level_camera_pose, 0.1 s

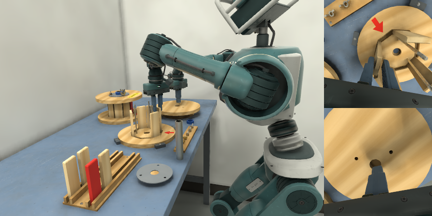R 79 344 1332, 0 100 0, 73 0 69, 0. L -35 305 1050, 0 100 1, -86 0 -51, 18. Base. Camera 424, -1 28 96, 100 5 0
R520586583500600500573500569000 L491576513500600501414500449018 B500500500

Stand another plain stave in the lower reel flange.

L491574512500600501414501449024
